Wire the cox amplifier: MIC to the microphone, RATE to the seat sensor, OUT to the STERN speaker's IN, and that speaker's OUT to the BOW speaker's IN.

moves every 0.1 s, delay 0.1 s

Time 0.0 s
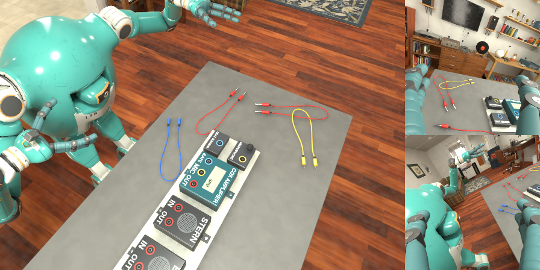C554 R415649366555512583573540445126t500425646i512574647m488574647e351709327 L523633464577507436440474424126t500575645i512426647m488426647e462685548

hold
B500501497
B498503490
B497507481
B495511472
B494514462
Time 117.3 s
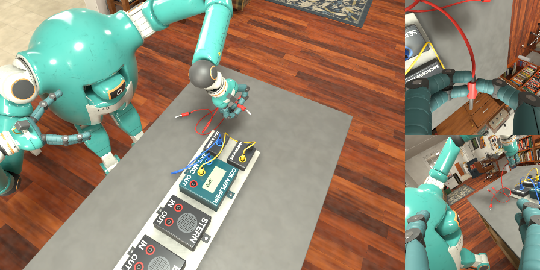C554 R413649371574512567558540429126t500425646i512574647m488574647e341709350 L533667396557577527565437542005t500512629i512492630m488488631e511603450

L477491473521529495500e478495470
L477491473522528494500e477496471
L477493473523527493500e476498471
L477494472523527493500e474498472
L477497472524526492500e473499474
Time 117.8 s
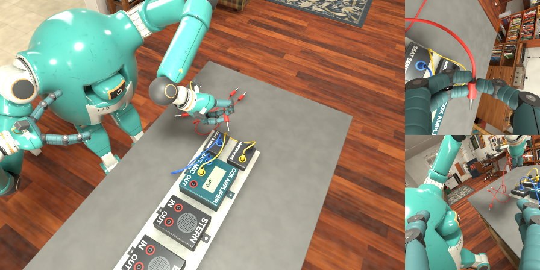C554 R413649371574512567558540429126t500425646i512574647m488574647e341709350 L521662381578560519563426476005t500512629i512492630m488488631e498601434

L477498472525525491500t500482487i500516490m500517490
L477499472525525490500
L478501471525524489500
L478504471526523488500t500481486i500517489
L479507471526522487500
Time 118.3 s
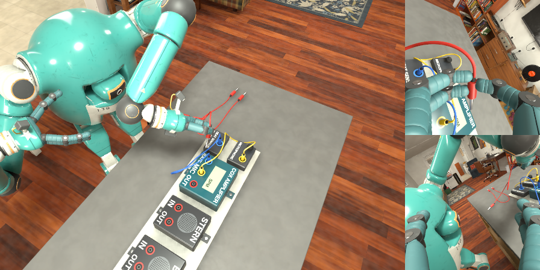C554 R413649371574512567558540429126t500425646i512574647m488574647e341709350 L508661365592538502525443422004t500512629i512492630m488489631e483603421

L480510471526521486500t500480485m500518489e470510480
L482516472526520484500t500478483i500519487m500520487e470515479
L484521473525518483500t500477482i500520486m500521486e473520480
L490527477522515485500e480523483
L496530483517512487500t500478483i500519487m500520487e485525485
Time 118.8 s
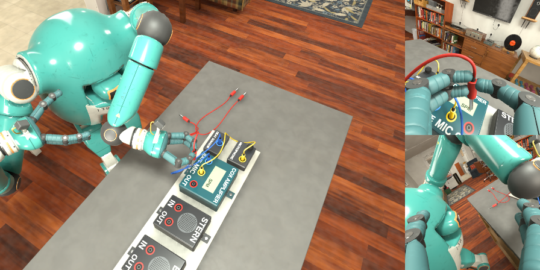C554 R412649371574512566558540429126t500425646i512574647m488574647e341709350 L499669349597515480482487403004t500512629i512492630m488488631e468613410

L500526490509507492500t500481487i500517490m500517490
L502519495t500483488i500515491m500516491
L502511498501501500500
hold
hold
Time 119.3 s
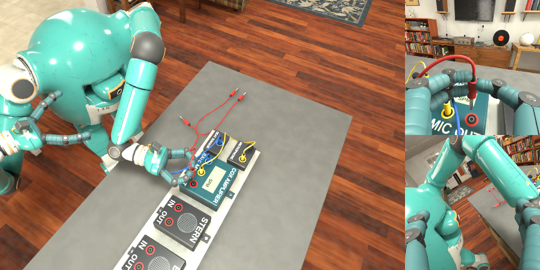C554 R413649371574512567558540429126t500425646i512574647m488574647e341709350 L499679345596508473473501404004t500512629i512492631m488488631e466620406

hold
hold
L500499500
hold
L500499500
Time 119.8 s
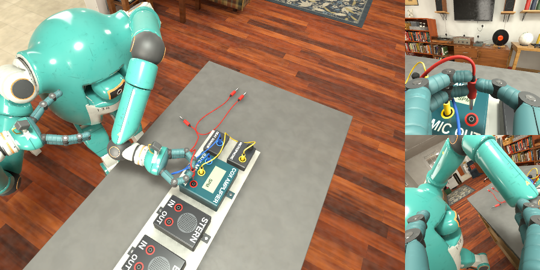C554 R413649371574512567558540429126t500425646i512574647m488574647e341709350 L499679345596508473472501404004t500512629i512492631m488488631e466620407

hold
hold
hold
L500504500
L499508499500499500500
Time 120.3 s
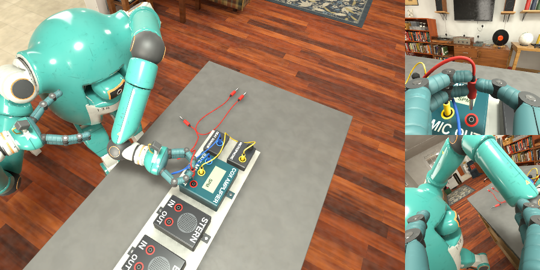C554 R413649371574512567558540429126t500425646i512574647m488574647e341709350 L499679345596508473472501404004t500512629i512492631m488488631e466620406

L499511499
L500512499
L500511500
L500508500
L500505500501500500500
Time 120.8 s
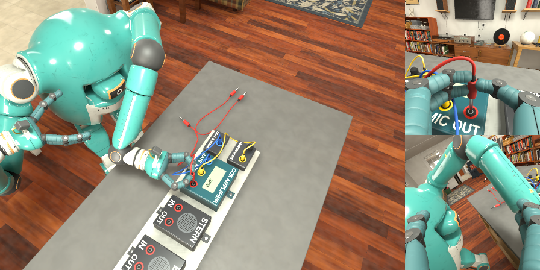C554 R413649371574512567558540429126t500425646i512574647m488574647e341709350 L499685344596508473473501404004t500512629i512492631m488488631e466625405

hold
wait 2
L500500500
L500501500499500500500
L501503500
L501504500
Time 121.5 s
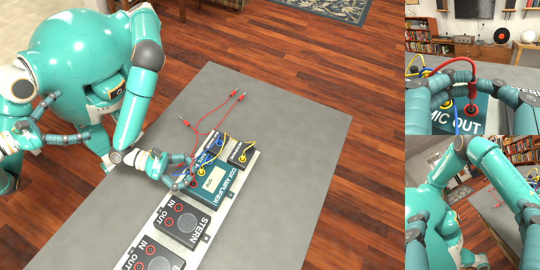C554 R413649371574512567558540429126t500425646i512574647m488574647e341709350 L499686344596508473473501404004t500512629i512492631m488488631e466626405

L501504500
L502505500
L502505499
L500506499
L499506500
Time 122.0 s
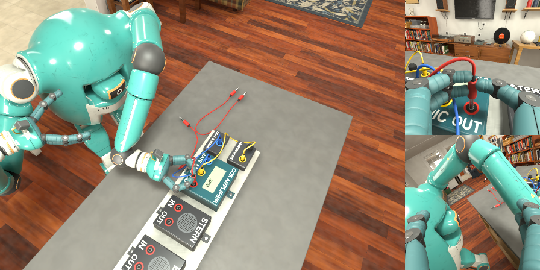C554 R413649371574512566558540429126t500425646i512574647m488574647e341709350 L499688344596508474473501404004t500512629i512492631m488489631e466628404

L500505500500501500500
L500505500
L500507500t500481486i500517489m500518489
L499508500t500479484i500519488m500519488
L499507500t500477482i500520486m500521486
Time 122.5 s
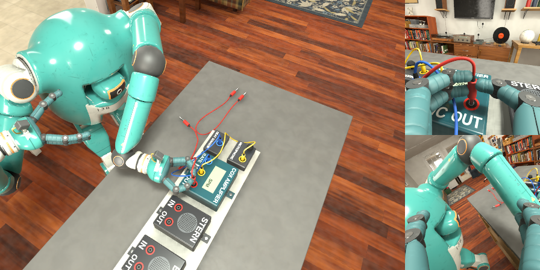C554 R412649371574512566558540429126t500425646i512574647m488574647e341709350 L499691344596508473473501404004t500512629i512492631m488489631e466630404

L499507500
L499509500i500520486
L500510500
L500511500
L499510500
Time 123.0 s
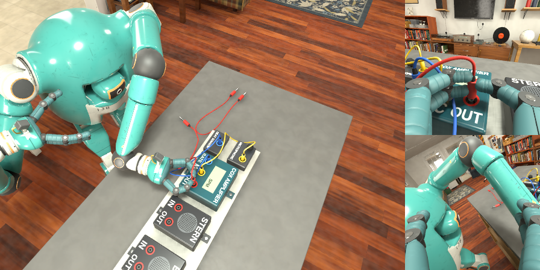C554 R412649371574512567558540429126t500425646i512574647m488574647e341709350 L499693344596507473473501404004t500512629i512492630m488488631e466632403

L499510500
L499511500
L499511500
L499513500
L499515500
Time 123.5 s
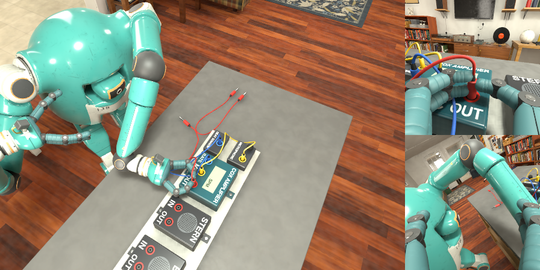C554 R412649372574512566558540429126t500425646i512574647m488574647e341709350 L499694344596507473473501404004t500512629i512492630m488488631e465634403

L499517500
L499519500
L501501498500500500500
L500501499501500501500
hold
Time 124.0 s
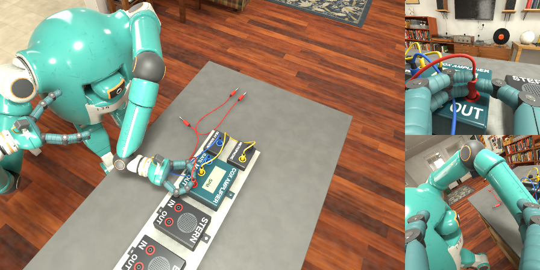C554 R412649372574512567558540429126t500425646i512574647m488574647e341709350 L499694344596507473473500404004t500512629i512492630m488488631e465634403

hold
hold
hold
L499500500501500501500
L499498500
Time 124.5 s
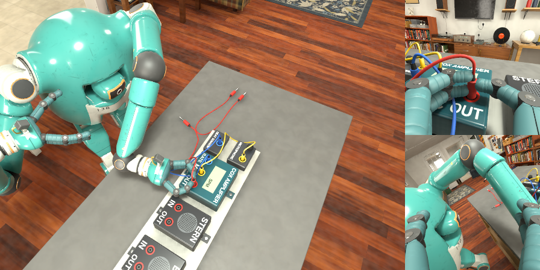C554 R412649371574512566558540429126t500425646i512574647m488574647e341709350 L499694344596507473473501404004t500512629i512492630m488488631e465634403

hold
L500498500
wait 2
Le495496500
Le486492499
Le479489499
